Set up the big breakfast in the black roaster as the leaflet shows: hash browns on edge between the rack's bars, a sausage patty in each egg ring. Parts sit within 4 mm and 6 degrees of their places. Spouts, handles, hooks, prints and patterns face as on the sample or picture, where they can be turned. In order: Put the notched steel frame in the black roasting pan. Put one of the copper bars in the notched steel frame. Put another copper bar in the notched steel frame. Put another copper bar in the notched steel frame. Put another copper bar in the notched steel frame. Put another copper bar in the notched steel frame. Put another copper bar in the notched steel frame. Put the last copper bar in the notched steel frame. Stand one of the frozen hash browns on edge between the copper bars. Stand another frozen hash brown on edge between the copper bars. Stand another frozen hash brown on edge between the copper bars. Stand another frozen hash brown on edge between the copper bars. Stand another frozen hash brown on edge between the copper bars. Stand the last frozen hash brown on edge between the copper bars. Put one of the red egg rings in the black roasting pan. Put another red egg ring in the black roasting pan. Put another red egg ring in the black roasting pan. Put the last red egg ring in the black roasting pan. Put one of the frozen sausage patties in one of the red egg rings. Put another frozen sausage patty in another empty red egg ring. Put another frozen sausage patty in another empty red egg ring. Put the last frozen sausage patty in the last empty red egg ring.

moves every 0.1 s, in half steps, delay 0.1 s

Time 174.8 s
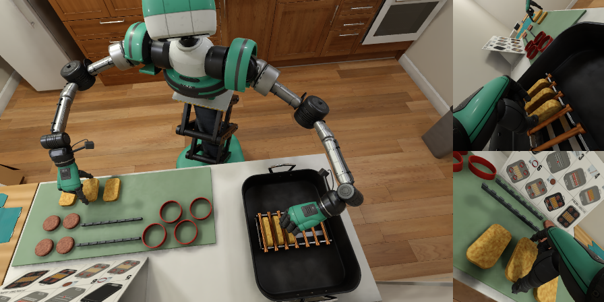C559 R362696323502600499517498401065t515492624i515600625m506545564r490542557l478541552e341650431 L549689292483595475597521512020t515477624i515429626m506456574r490460566l479460559e575654385

R593458486498498469500e509500478 L404456535494502513500i500499500e531464538
R593462486499498462500e509504478 L397458537492502515500e525456535
R594464485499498459500e511508478 L395462537493502517500e523452531
R593468486499498459500 L395464537491502519500e516466525
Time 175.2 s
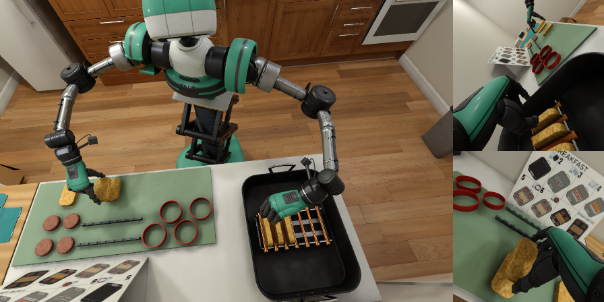C559 R381688321522598498518494402065t515492624i515600625m506545564r490543556l478542551e343651427 L532680298476593471596528510021t515478624i515428626m506457574r490460566l479460559e581648392

R596470486498498460500 L395466537490504520500e507504517
R596468486498496460500 L397464537488504519500e499536510
R596470486498496460500 L397464537488502519500e496538504
R596470486499498459500 L397464537488502519500e497522503
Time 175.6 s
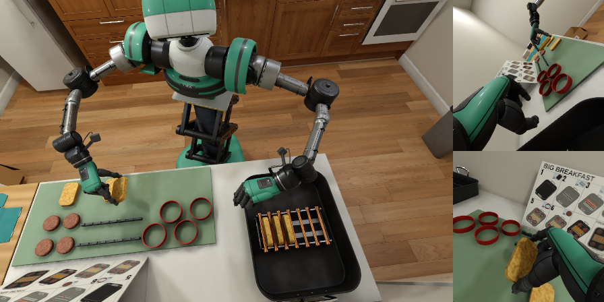C559 R401681318547588498517489402065t515492624i515600625m506545564r490543556l478542551e346654422 L510672305465587465592540506021t515478624i515428626m506457574r490460566l479460559e583646396

R596470486499498459500t501511502i499490502 L397464537490502520500e497512497
R596470486498498460500 L399464539490502520500e492510488
R596472486498498460500 L399466536491502519500
R591472488498498460500 L397468534490502518500
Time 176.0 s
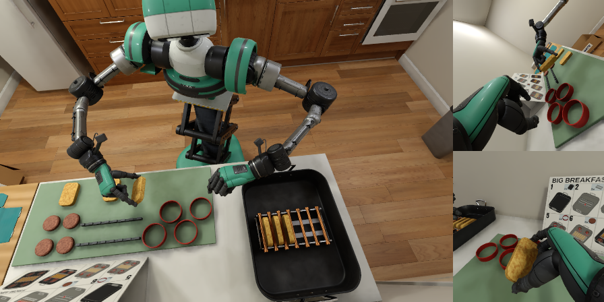C559 R421674315570572499515483403065t515493624i514601625m506545564r490543556l478542551e351659416 L489665312454579460586551502021t515478624i515428626m506457574r490460566l479460559e582649395

R583474488498498466500 L397470532490502518500
R566480492498498472500 L398472530491502516500
R546486493499500480500 L402476526494502510500
R527492497499500489500 L416486516496500507500
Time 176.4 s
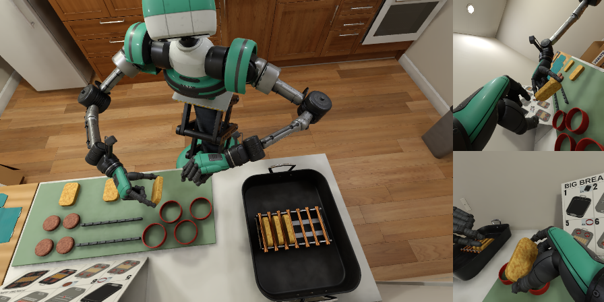C559 R439669313585553500513479403065t515493624i514601625m506545564r490543556l478542551e358665411 L468659318445571456580560497021t515479624i515428626m506457574r490460566l479460559e577655389

R510494498500500494500 L439498505
R503498500 L465504501499500501500
L486502498
hold
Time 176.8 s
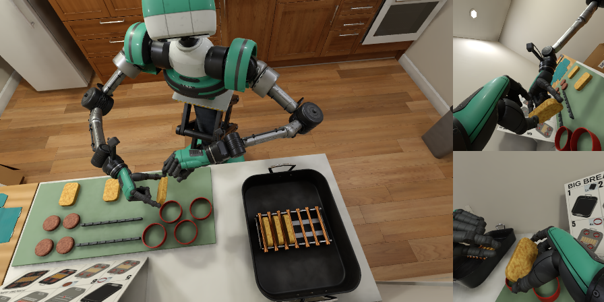C559 R442667312588548500512478403065t515493624i514601625m506545564r490543556l478542551e360667410 L454657320443568455578563496021t515479624i515428626m506457574r490460566l479460559e571660382

hold
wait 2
Rt500510502i502489502
L499504499
L495508493501500501500
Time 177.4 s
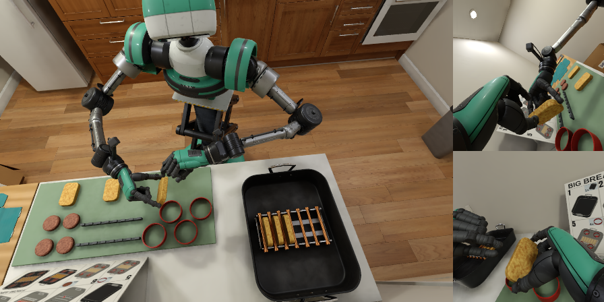C559 R442668312588548500512478403065t515493624i514600625m506545564r490543556l478542551e360667410 L454657320443568455578563496021t515479624i515428626m506457574r490460566l479460559e570661381

L491514486502500504500
L485520481502500507500
L479524481
L479524484
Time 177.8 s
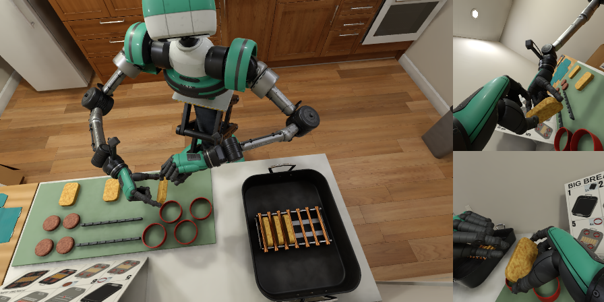C559 R442668312588548500512478403065t515492624i516600625m506545564r490543556l478542551e360667410 L452660318441567455576565496021t515479624i515428626m506457574r490460566l479460559e568664380

L482518487
L485516490
L491510492
hold
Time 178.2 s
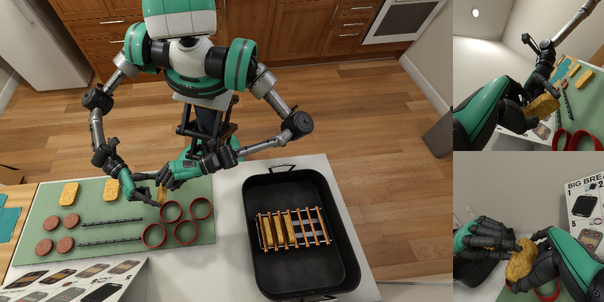C559 R442668312588548500512478403065t515492624i516600625m506545564r490543556l478542551e360667410 L448664315440567456576565496021t515479624i515428626m506457574r490460566l479460559e564668378

hold
Lt500497500i500504500
L499500501501500501500t500495500i500507500
Lt500495500i500507500
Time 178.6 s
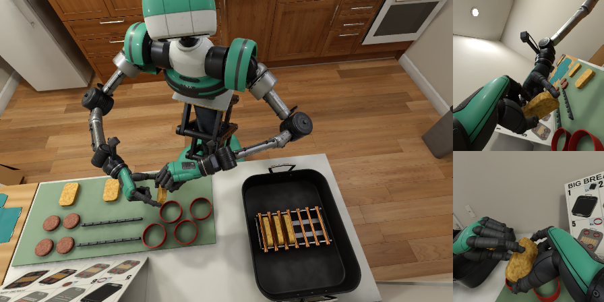C559 R442668312588548500512478403065t515492624i516600625m506545564r490543556l478542551e360667410 L448665314440567455576565496019t515477624i515430626m506457574r490460566l479460559e563668378

L500500500t500496500i500507500
Lt500496500i501507500
Rt501511502i499490502 Lt500496500i501507500
Lt500496500i501507500
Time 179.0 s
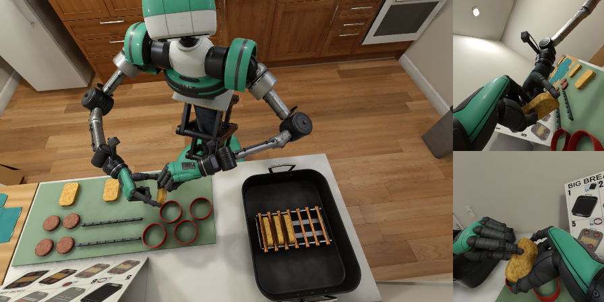C559 R442668312588548500512478403065t515492624i516600625m506545564r490543556l478542551e360667410 L448665314440567456575566497009t515471624i516438626m506457574r490460566l479460559e563669378

Lt500496500i500502499
Lt500497499i501506498
Lt501493498i502510497m500500497r500500497l500500498
Lt501493498
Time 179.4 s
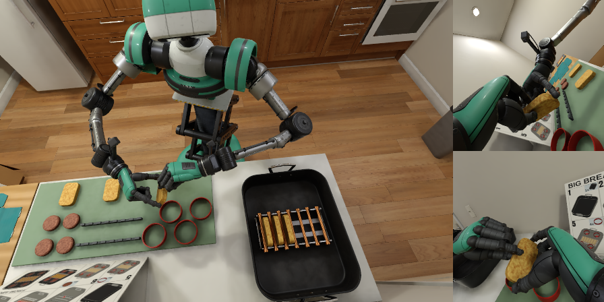C559 R442668312588548500512478403065t515492624i514600625m506545564r490543556l478542551e360667410 L448665314440567456575566497006t515470625i516441626m506457574r490460566l479460559e563668378

Lt500491498i501510497m500500497r500500497l501500497
Lm500500497r500500497
Lm500500497r500500497l500500498
Lt501492498m500500497r500500497l500500498
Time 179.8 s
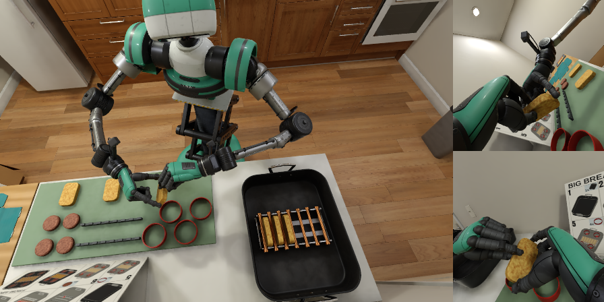C559 R442668312588548500512478403065t515492624i514600625m506545564r490543556l478542551e360667410 L448665314440567456575566497006t515470625i516441626m506457570r490460562l479460556e563668378

hold
Rt500505501i500495501 Lm500500497r500499497l500499498
Rt500501500i500500501
Rt500499500i500501500
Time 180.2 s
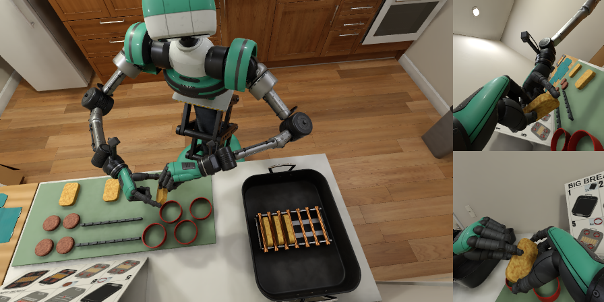C559 R442668312588548500512478403066t515492624i514600625m506545564r490543556l478542551e360667410 L448665314440567456575566497006t515470625i516441626m506456566r490459559l479460553e563669378

Rt500499500i500501500 Lm500499498r500499499l500499498
Rt500498500i500501500
Rt500498499i500502499
Rt501497499i501504499m500499504r500499502l501498502 Lr499499499
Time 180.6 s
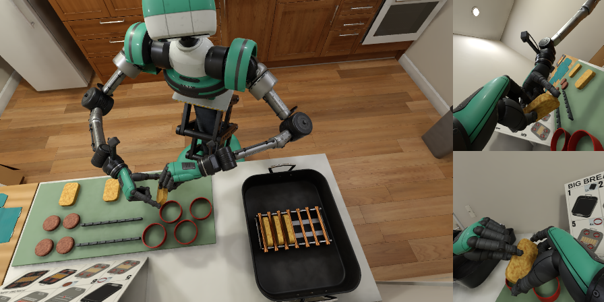C559 R442667312588548500512478403070t514489623i514603625m506545564r490543556l478542551e360667410 L448665314440567456575566497006t515470625i516442626m506455564r490458557l478459551e563669378

Rt501499500m500499507r500497504l501497503
Rm500499507r500498506l500498505
Rm500500505r500500504l500499504
R494496500m500500503r500500502
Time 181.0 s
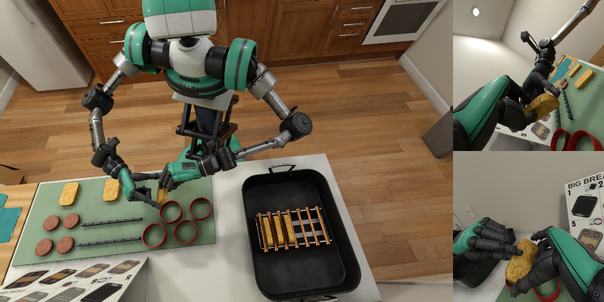C559 R442667312588548500512478403072t515488623i515606624m506544571r490540562l478539556e360667410 L448665314440567456575566497006t515470625i516442626m506455564r490458557l478458551e563669378

R483490501m500500502r500500502l501500502
R472484502r500500502
R465480501m500500501r500500502l500500502
R453484501499500501500t500501500i500499500r500500502e484488512 L508498500
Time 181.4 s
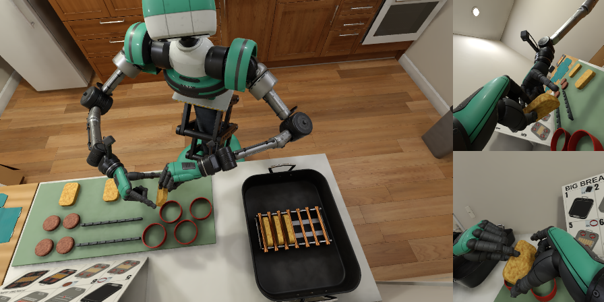C559 R438665312588548500511478403072t515487623i515606624m506544574r490540564l479539558e359667411 L448665314440567456575566497006t515470625i516442626m506455564r489458557l478458551e563668378

R438494504500500503500t500506502i500495502m500500499r500500501l500501500 L522498496500500497500
R421504507500502508500t500502501i500498501m500500501r500500501l500500501 L548498492502498494500
R406516510502502518500t500502501m500500501 L574500486504498490500e540466525
R394526510503504527500 L595500480506498487500e547458531
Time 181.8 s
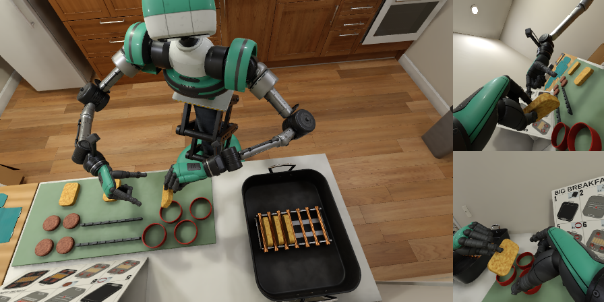C559 R425665313586552499511479403067t515491624i515602625m506544574r490540566l478539559e355665415 L454665313442569456577564498006t515470625i516442626m506455564r489458557l478458551e566667380

R390528512503504532500 L609500477508500485500e546456536
R392532513504506538500 L615500476508500485500
R393532512502506540500 L616498475508498485500
R393536512505506539500 L616500475509498484500
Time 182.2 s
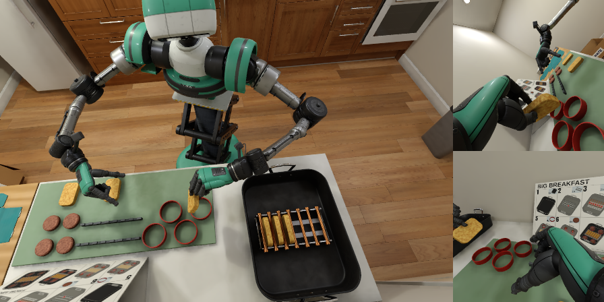C559 R402672315571570497512483402066t515491624i515602625m506544575r490540566l478539560e349660421 L477665309449576459583556501006t515470625i516442626m506455564r489458557l478458551e575658387

R394536510505506539500 L617500473509498484500
R394536510504506538500e483474519 L617500473507498483500e523450523
R396538512502506540500 L619500475507498483500e518450516
R395536513502506540500 L619500475509498484500e512460511
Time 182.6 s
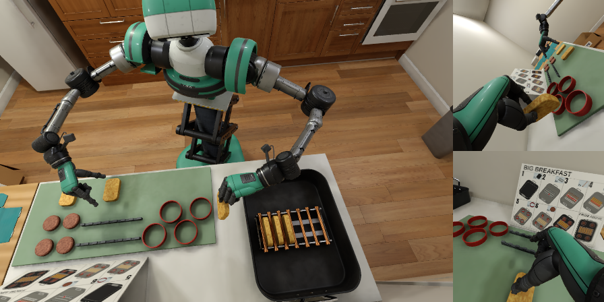C559 R380680317550586496511489401066t515491624i515602625m506544575r490540566l478539560e345655425 L500666304458583463588547505006t515470625i516442626m506455564r489458557l478458551e581649392

R396538512505506539500 L618500476509498484500e506474505
R394536510505506539500 L619500475508498485500e501488501
R396538512505506539500 L620502473506498484500e495504490
R402536511502506537500 L620508473509498484500e487518478
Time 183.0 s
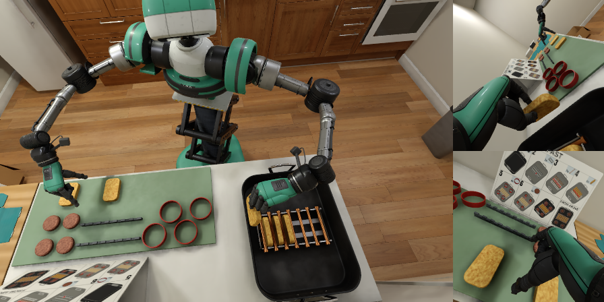C559 R358688319525597497509495401066t515491624i515602625m506544575r490540566l478539560e343652428 L524666299467588467592538508006t515470625i516442626m506455564r489458557l478458551e582643394

R414532509502504534500 L619512475509498484500
R428526508502504528500 L615522476509498484500
R449520506501504520500 L605536478509498484500
R470512503501502511500 L587550481508498485500
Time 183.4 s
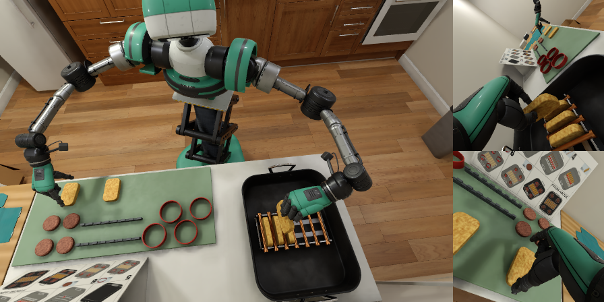C559 R340694321504600498507498400066t515491624i515602625m506544575r490540566l478539560e342651430 L548669294476593471595528511006t515470625i516442626m506455564r489458557l478458551e579647389

R489504501 L564562485508498485500
L541564491506498487500
L521554495504498490500
L507536498
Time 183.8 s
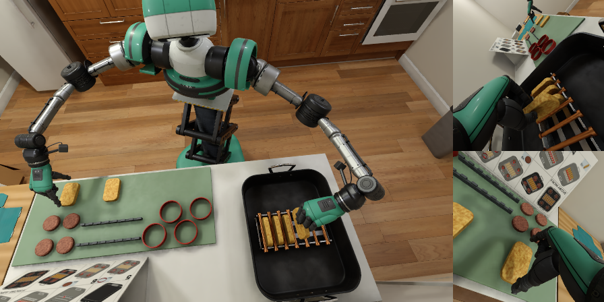C559 R338696321500600499506499400066t515491624i515602625m506544575r490540566l478539560e342651430 L560681292484596475597520513006t515470625i516442626m506455564r489458557l478458551e575651383

L503516500501500496500
L500504500
hold
hold
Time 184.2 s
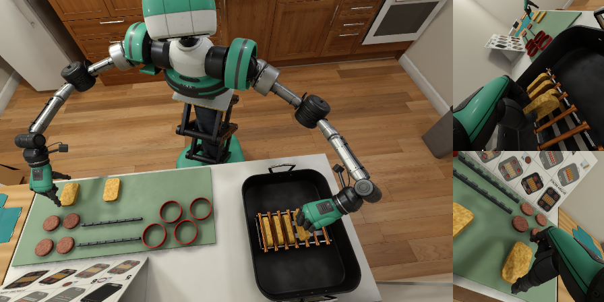C559 R338695321500600499506499400066t515491624i515602625m506544575r490540566l478539560e342651430 L560684292486596476598517513006t515470625i516442626m506455564r489458557l478458551e575652383

Rt500498499i500503499 L500504500
Rt500496499i500504499 L500510500501500499500
R500506500 L500520500502500494500
R500512500 L497526500502500491500
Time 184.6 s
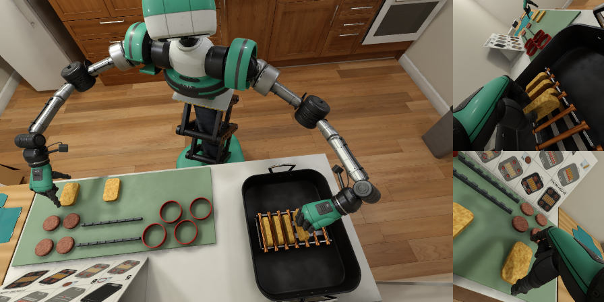C559 R338695321500600499506499400070t515489623i515604624m506544575r490540566l478539560e342651430 L560686292487596476598517513006t515470625i516442626m506455564r489458557l478458551e574652383

R500520500 L497530500
R500524500 L499528501
R500524500 L500528500
R501522501 L500526500
